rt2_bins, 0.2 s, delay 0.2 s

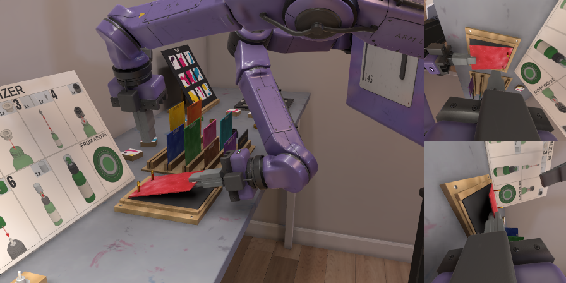R 498 -49 917, 88 -41 -25, 22 -10 97, 1. L 594 -35 1028, -13 -27 -96, 91 -42 0, 0. Base. Camera 553 752 1273, -11 -94 -32, -99 11 -1

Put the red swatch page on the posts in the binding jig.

0 119 132 130 128 128 128 211 128 128 128 128 128 128 255 128 128 128
